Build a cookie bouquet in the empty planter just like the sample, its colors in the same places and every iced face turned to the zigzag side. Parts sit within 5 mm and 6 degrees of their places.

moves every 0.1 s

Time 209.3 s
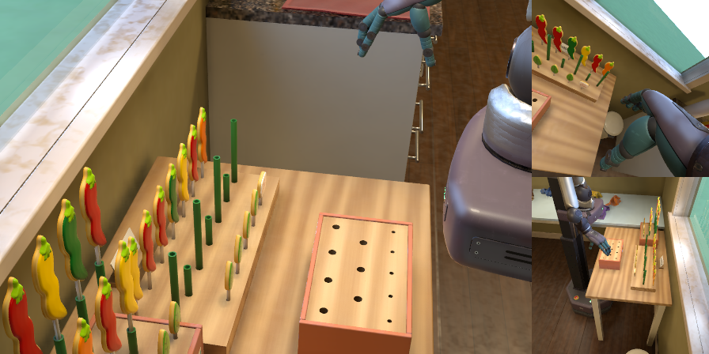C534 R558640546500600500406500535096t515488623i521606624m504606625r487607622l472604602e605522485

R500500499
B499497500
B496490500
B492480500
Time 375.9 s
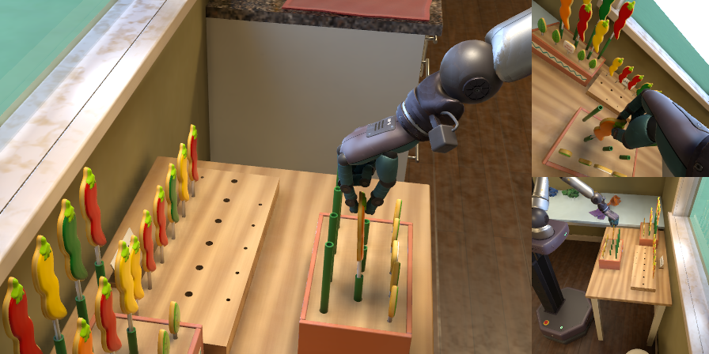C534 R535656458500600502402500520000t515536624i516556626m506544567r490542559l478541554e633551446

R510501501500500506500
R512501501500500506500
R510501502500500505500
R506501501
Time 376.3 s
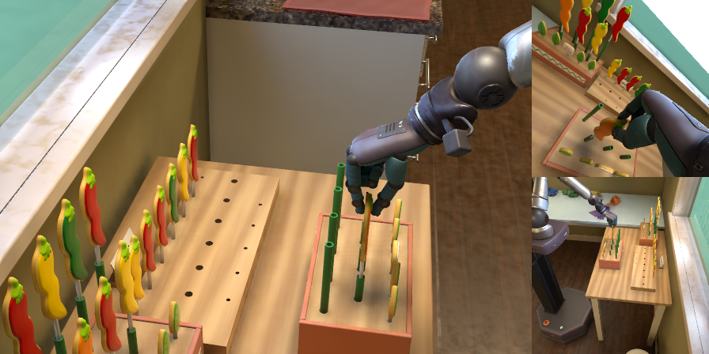C534 R538656458495600502402495520000t515537624i516556626m506544567r490542559l478541554e636551445

hold
hold
hold
Rt501504499i501495498
Rt500501500i500498500
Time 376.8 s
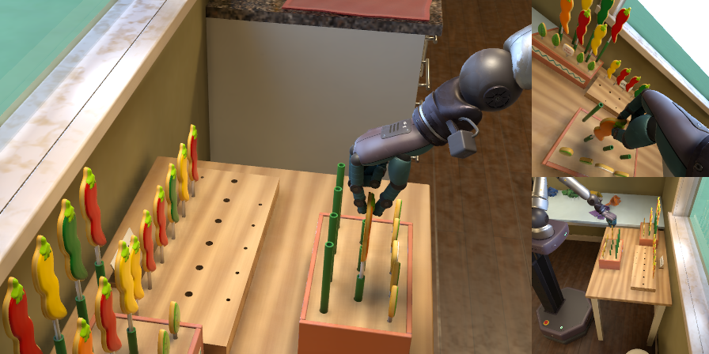C534 R538656458493600502402493520000t515536624i516556626m506544567r490542559l478541554e637551445

Rt500499500i500501500
Rt500497500i500503500
Rt500495499i499505499
Rt500490500i499512499m500500502r500500502l500499502
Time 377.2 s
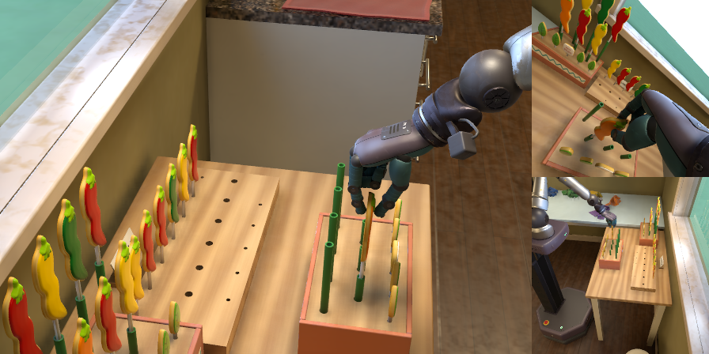C534 R538657458494600502402493520003t515533624i516558626m506544567r490542559l478541554e637551445

R501499501t500494500i499509499m500501504r500500503l501498503
Rr500501503
Ri500501500m500500502r500500502l501499502
Ri500499500m500500502r500500502l500500502e498497502
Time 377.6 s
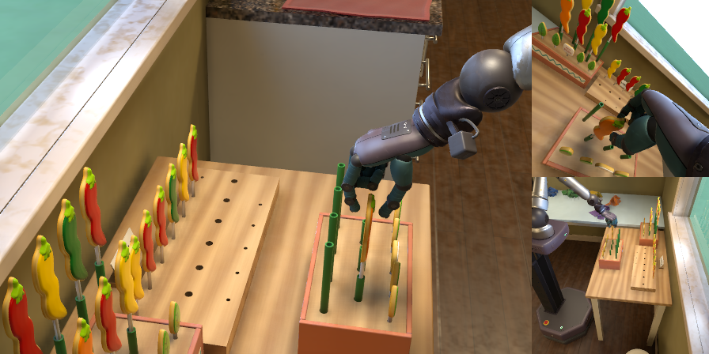C534 R538657458494600502402493520013t515527624i515567625m507544571r490542563l479538557e637551445

Re495494506
Rm500500502r500500502
Rr500499501l500500501e493492509
Rm500500502r500499501
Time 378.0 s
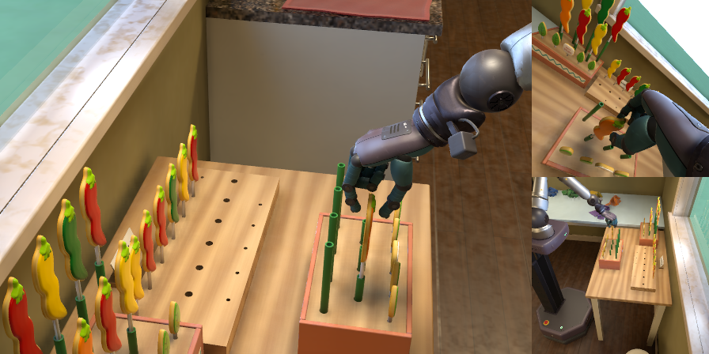C534 R538657458494600502402493520013t515527624i515566625m507544573r490541565l478539559e636549447

Rr500499501e492491509
Rm500499501
Re493493508
R501498501
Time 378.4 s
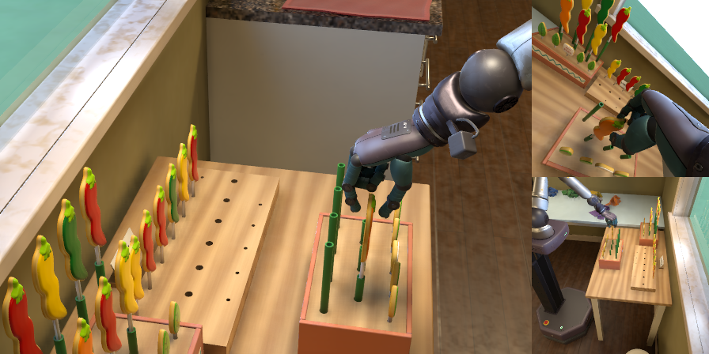C534 R538657458494600502402493520012t515527624i515566625m507543574r490540566l478539559e634546450

R501489501e499489513
R501477501e505484517
R500461502e512477525
R498450505e515473530
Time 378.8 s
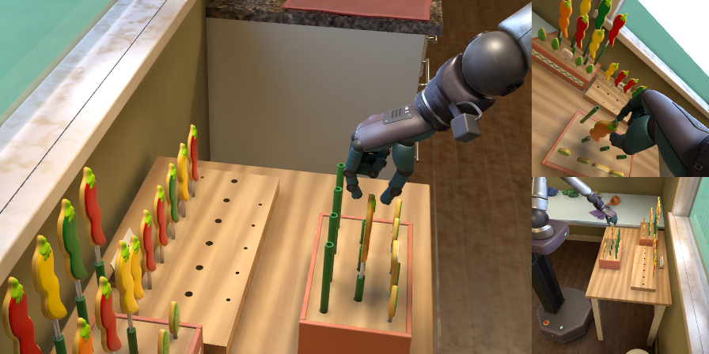C534 R538649458493600502402493520012t515527624i515566625m507543574r490540566l478539559e635541455

R489446514500500499500e507472537
R480451526e494473540
R468470539e475481536
R461491549499500499500e459489531
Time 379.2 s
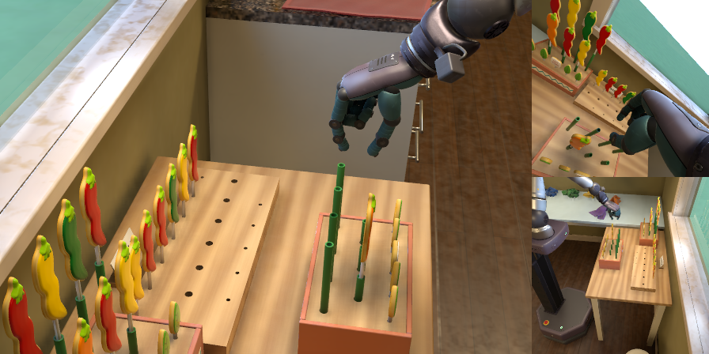C534 R532635467495600502402494520012t515527624i515566625m507543574r490540566l478539559e635533467

R457509553
R456519555499500499500
R455522555500500499500
R456524556500500499500
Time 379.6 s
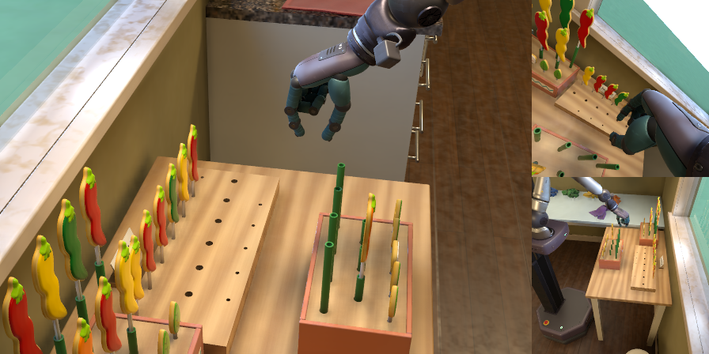C534 R517641483496600501402496520012t515527624i515566625m507543574r490540566l478539559e617533476

R456525556
R456525556
R456525556499500500500
R456524556499500499500
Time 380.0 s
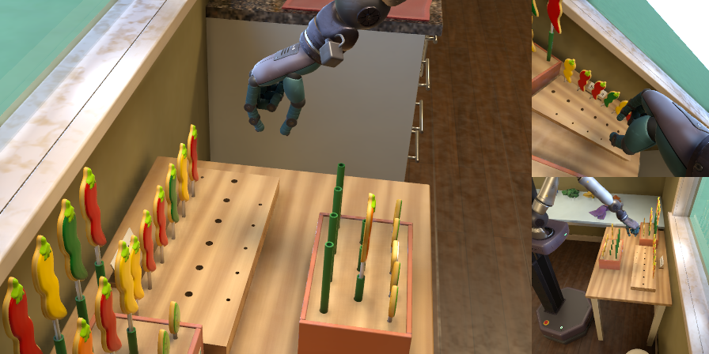C534 R503649501498600501402497519012t515527624i515566625m507543574r490540566l478539559e599537489

R457524556
R457524556
R457525556500500500500
R457525556500500500500
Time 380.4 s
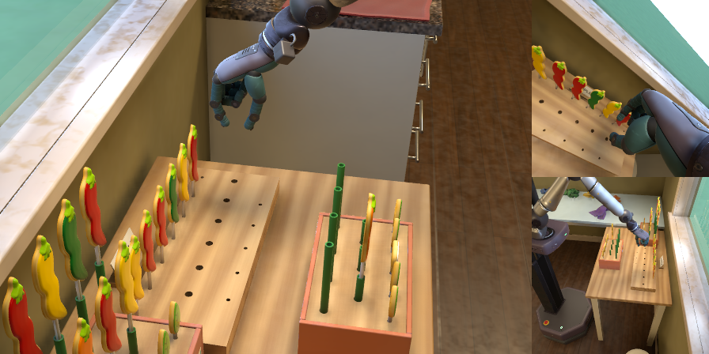C534 R491657516499600501402499519012t515527624i515566625m507543574r490540566l478539559e584545505

R457525556499500499500
R458524554
R462521549
R468518542500500500500
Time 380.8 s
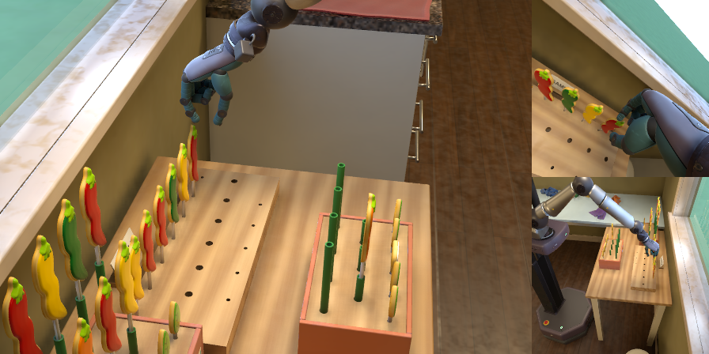C534 R476666535501600500402501519012t515527624i515566625m507543574r490540566l478539559e574558521

R477513531
R484509522
R491505513
hold
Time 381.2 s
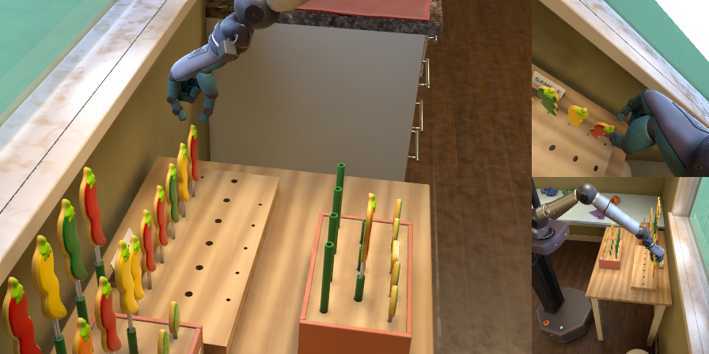C534 R470669542501600500402501519012t515527624i515566625m507543574r490540566l478539559e570566527

hold
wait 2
R501502500
R501506499
R501513499
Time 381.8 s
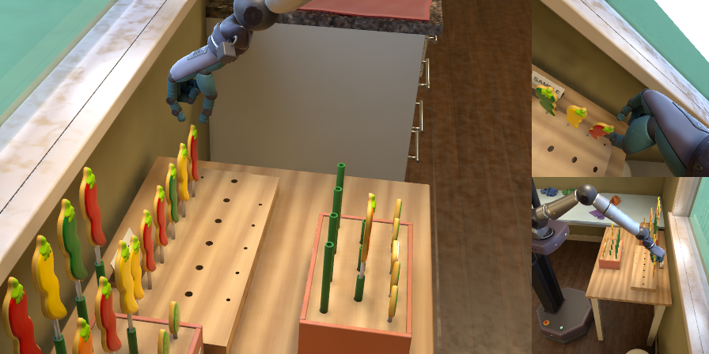C534 R470670542500600500402500519012t515527624i515566625m507543574r490540566l478539559e570567528

R501518500
R501521501
R501521501
R500516501
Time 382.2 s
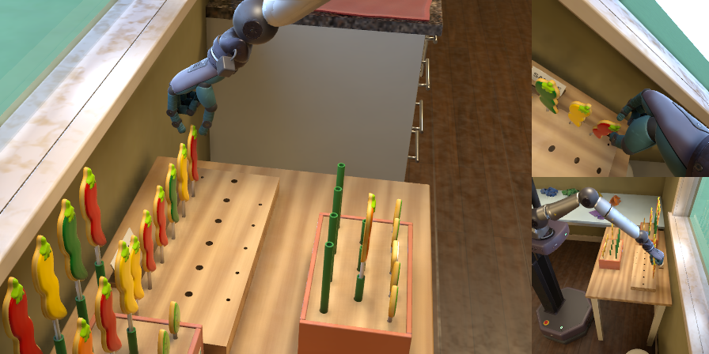C534 R470676542501600500402500519012t515527624i515566625m507543574r490540566l478539559e568571528

R500510500
R501505500
hold
hold
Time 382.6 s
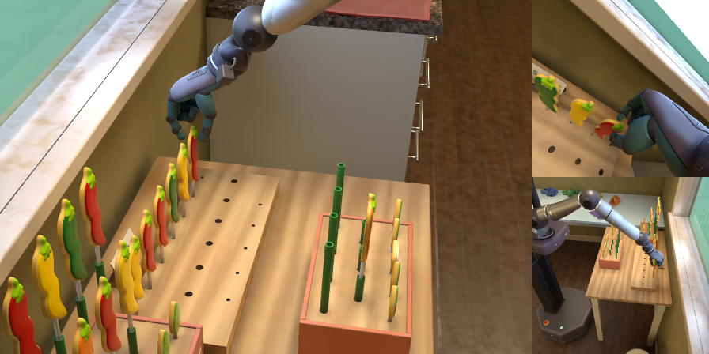C534 R470679542500600500402500519012t515527624i515566625m507543574r490540566l478539559e567573528

hold
R501499501
hold
Rt500505500i500496500
hold
Rt500505500i500496500
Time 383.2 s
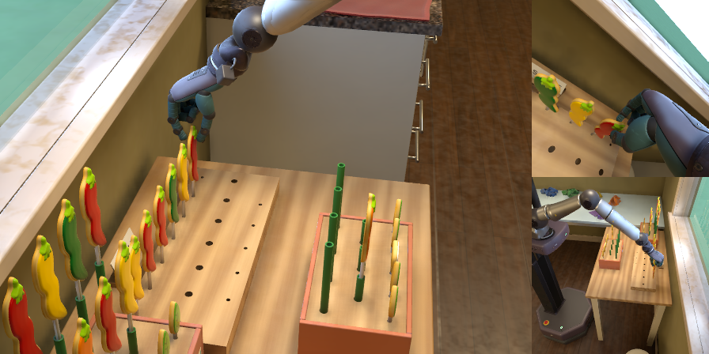C534 R470679542500600500402500519008t515531624i515563625m507543574r490540566l478539559e567573528

Rt500504500i500496500
Rt500504500i500496500
Rt500504500i500496500
Rt500504500i501496500
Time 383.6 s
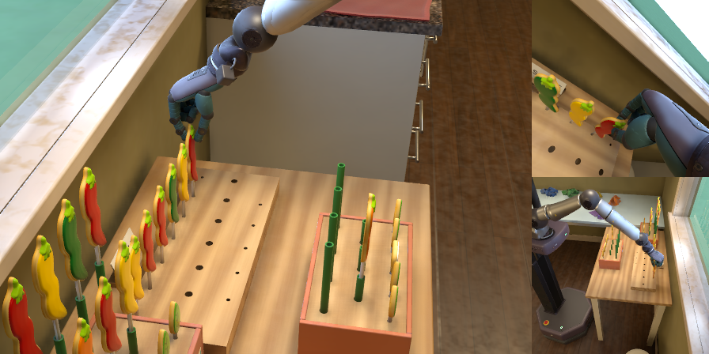C534 R470679542500600500402500519000t515536624i516558625m507543574r490540566l478539559e567573528

Rt500504500i501496500
Rt500501500i500499500
Rt500505498i500495498m500500499r500500499l501501499
Rt501508497i501492497m500500497r500500497l501501497
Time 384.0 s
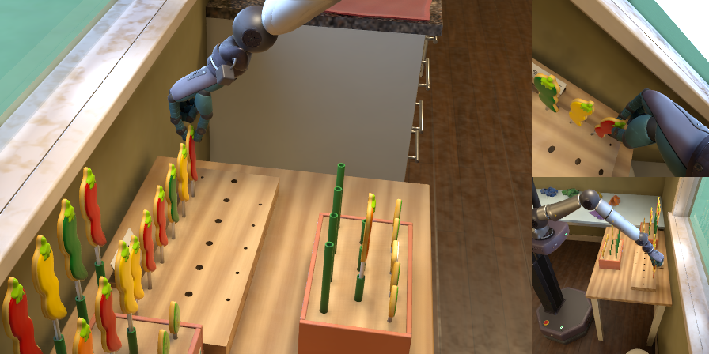C534 R470679542500600500402500519000t515537624i516557625m507543573r490541565l479539559e567573528

hold
Rt501508498m500500497r500500497l501500497
Rm500500497r500500497
Rm500500497l500500498
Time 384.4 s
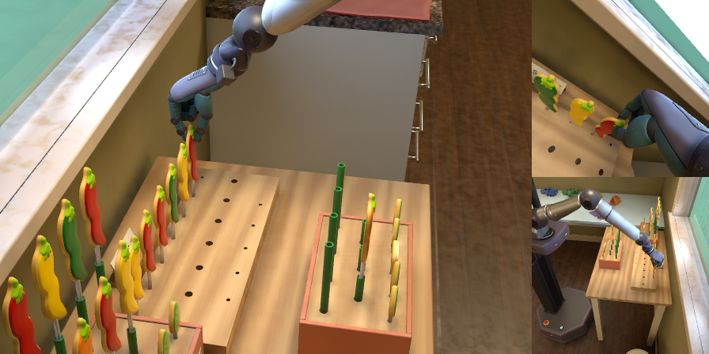C534 R470679542500600500402500519000t515538624i516557625m507543569r490540561l479539555e567573528

Ri501492498m500500497r500500497l500500498
hold
Rm500500497r500501497l500501498
R501497500
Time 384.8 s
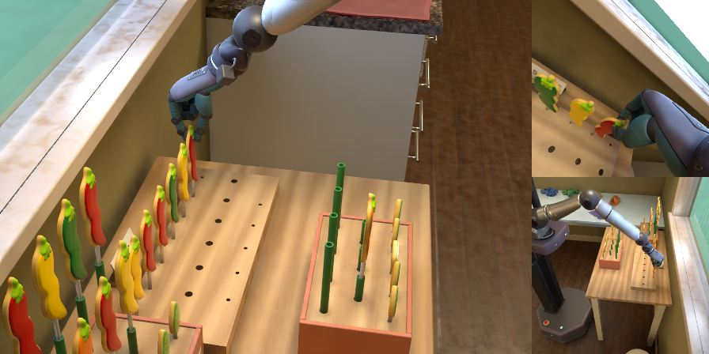C534 R470679542500600500402500519000t515537625i516556626m507544566r490541558l479540553e567573528

R502489500t501507498i501494498m500501498l500501499
R502477500t501506498r499501500l500501500
R502462500i501495498
R503449498m500500501
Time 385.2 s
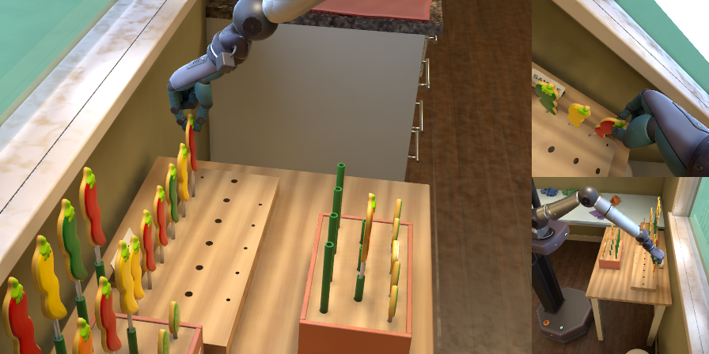C534 R470672542500600500402500519000t515537624i516557625m507544565r490542558l478541552e569570528

R507439494r500500501l500500501
R512435487t501505498
R520437477500499500500
R528445466r500500501
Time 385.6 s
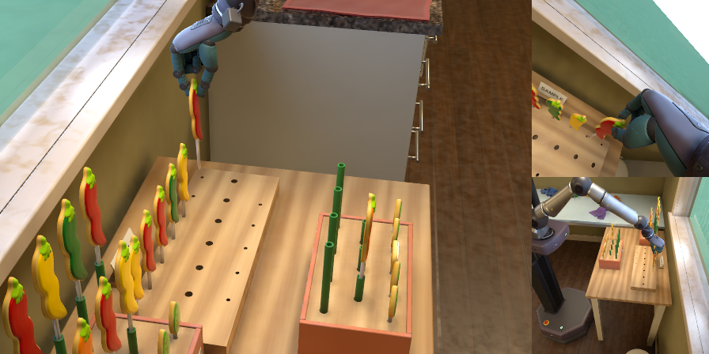C534 R473652537500600500402500519000t515537624i516557625m507544566r490542559l478541553e576557524

R535458456
R540470449
R543478445
R544482444
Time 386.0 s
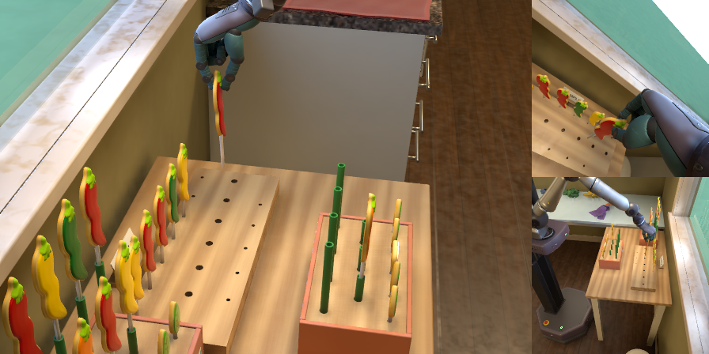C534 R485642521500600500402500518000t515537624i516557625m507544566r490542559l478541553e586543513

R544483443
R545484444499499500500
R545484443
R545484444
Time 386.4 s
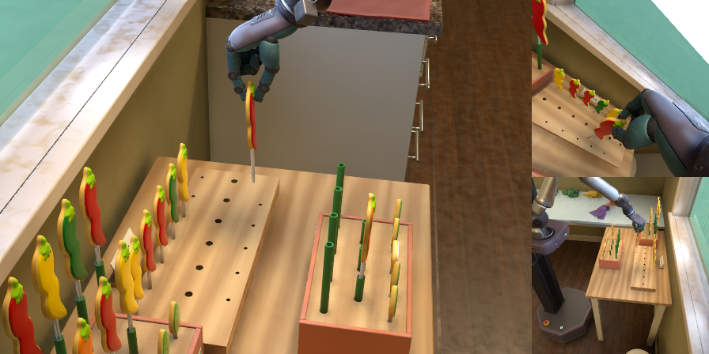C534 R499637502499600500402500518000t515537624i516557625m507544566r490542559l478541553e598535501

R546485444
R548486446
R553487451t500505499m500500501l501499501
R558489457
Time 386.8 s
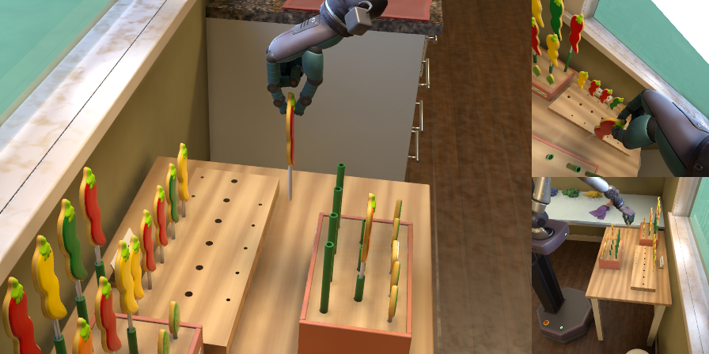C534 R514633485499600500402500518000t515537624i516557625m507544566r490542559l478541554e612530490

R564494467
R566502477
R557513486500499499500
R543523492
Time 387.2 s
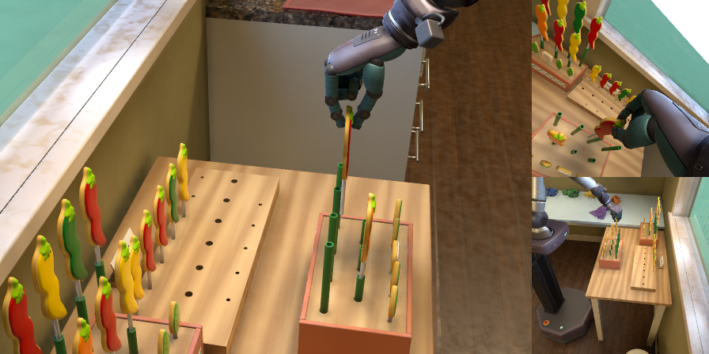C534 R533634477499600500402500517000t515537624i516557625m507544567r490542560l479540554e627526486

R526526496
R513523499
R505515500
hold
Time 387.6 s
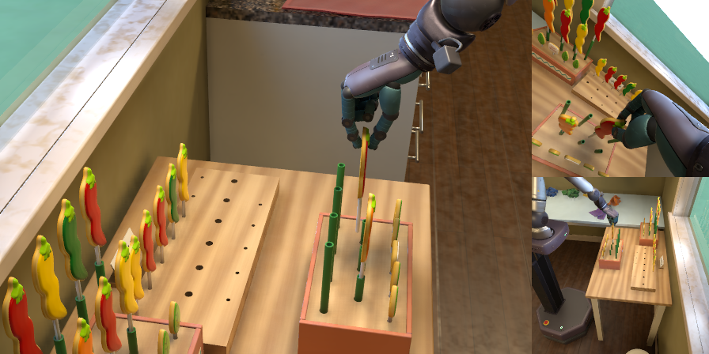C534 R537641476500600500401500517000t515537624i516557625m507544567r490542560l479540554e628527481

hold
hold
hold
R506503499
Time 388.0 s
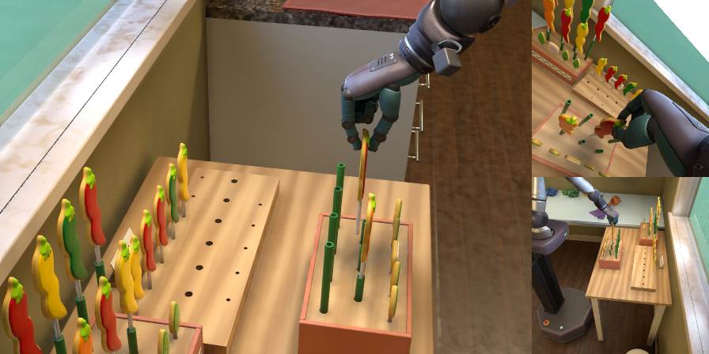C534 R537641476500600500401500517000t515537624i516557625m507544567r490542560l479540554e628527481

R510508498
R511511498
R508512499
R505510500500500501500
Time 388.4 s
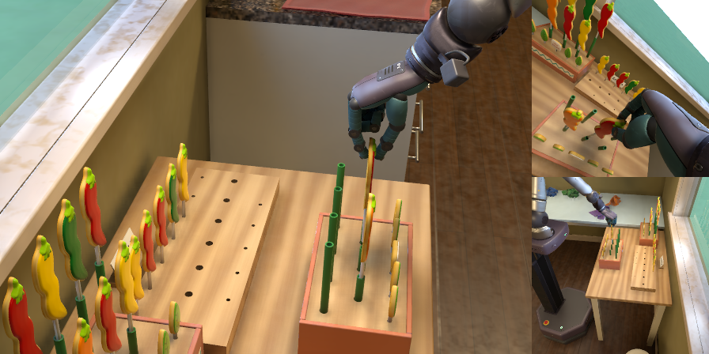C534 R540645475500600500401500517000t515537624i516557625m507544567r490542560l479540554e628528478

R503508500
R502507500
R501506501
R501506501t502506499i501496499
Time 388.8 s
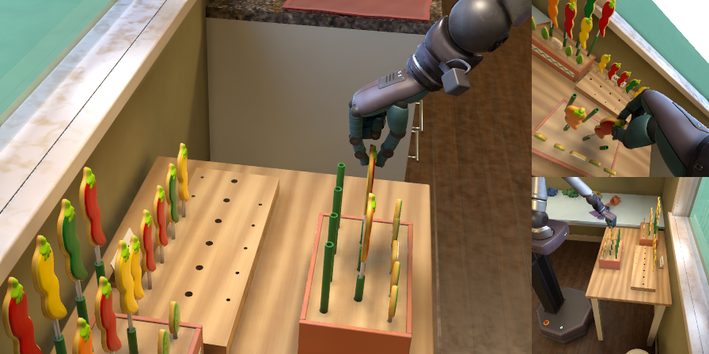C534 R540647475500600500401500517000t515537624i516557625m507544567r490542560l479540554e628530475

R501506501
R501505501
hold
hold
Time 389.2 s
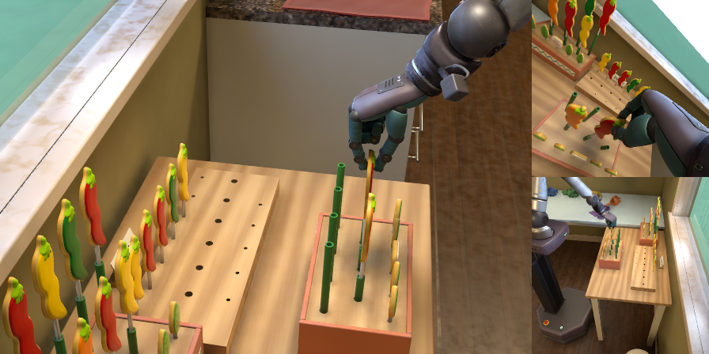C534 R540649475500600500401500517000t516538625i517557626m507544567r490542560l479540554e627531473

hold
hold
R499508502500501499500
R497516502499502498500
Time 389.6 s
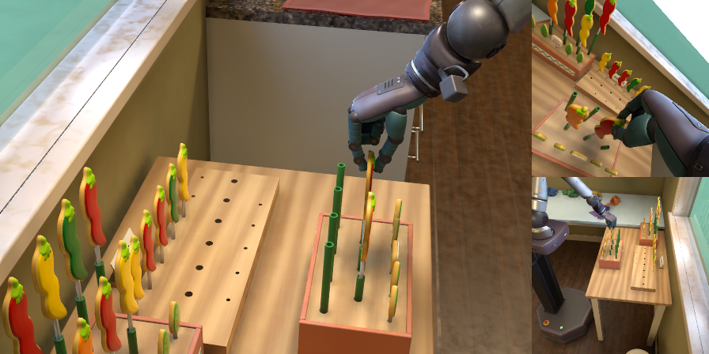C534 R540650475500600500401500517000t516538625i517558626m507544567r490542560l479540554e626531473

R495520502499502497500t500504498i500494498
R495517501499502496500
R497512501
R500508501
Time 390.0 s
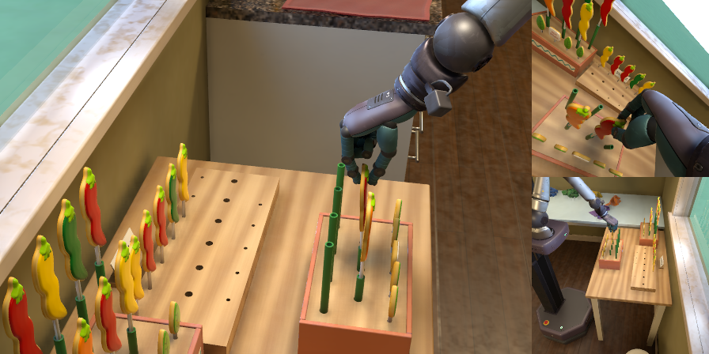C534 R538656475504600499402504519000t516537624i516557625m507544567r490542560l479540554e620534472

R506505501500500503500
R511502501500500506500
R513500501500500506500
R510499501500500505500
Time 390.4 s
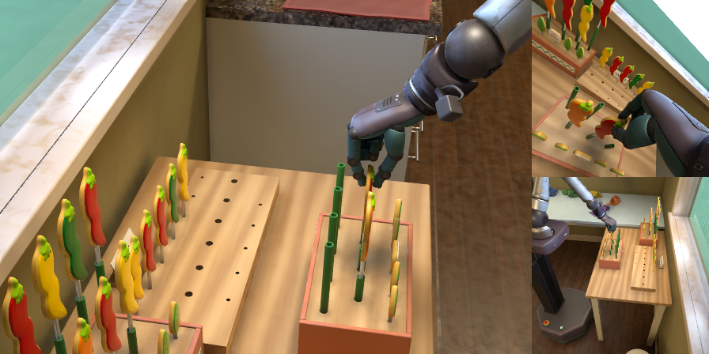C534 R541656475499600499402499519000t516537624i516557625m507544567r490542560l479540554e623536467

hold
hold
hold
hold
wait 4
